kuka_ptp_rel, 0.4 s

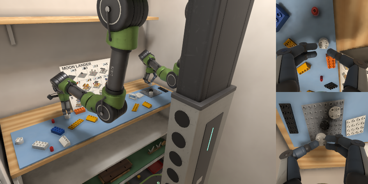R joints 8 9 96 -39 -97 -106, 515 -348 83, 0 1 -100, 0 100 1, 14, tips 0 -16 129, 12 16 131, -12 15 131. L joints 15 5 97 22 -68 145, 544 306 53, -1 0 -100, 95 -31 0, 23, tips 0 21 129, 12 -19 130, -12 -19 131. Torso joints 675. Base. Camera -393 564 626, 68 -59 -44, -64 -76 3

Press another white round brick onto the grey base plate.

R: PTP_REL {A1 0.76, A2 0.00, A3 -3.41, A4 0.28, A5 3.69, A6 0.49}
R: GRIP(0.0)
R: SET_thumb({thumb_x 0.0, thumb_y -1.1, thumb_z 0.8})
L: GRIP(22.7)
